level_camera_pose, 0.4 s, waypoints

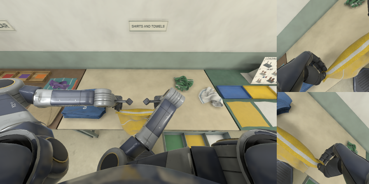R 119 543 251, 2 97 -25, -8 25 97, 4, tips 20 40 123, 21 58 126, 4 58 125, -12 52 122, -27 55 110. L -120 544 251, -2 97 -25, -9 -25 -96, 0, tips 11 -42 123, 21 -55 124, 4 -57 126, -13 -51 122, -28 -53 109. Base. Head 0 54. Camera 1639, 0 81 58, 100 0 0
R530636313502597475492525597004t500500500i500500500m500500500r500500500l500500500 L470636313498597475491475404000t500500500i500500500m500500500r500500500l500500500 B500500500 E500500

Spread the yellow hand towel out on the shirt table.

R530645323503596474492527596000t498513495i500489496m500497499r500501500 L470644323498597476491476403000t506488495i499507497m500506497 E501500
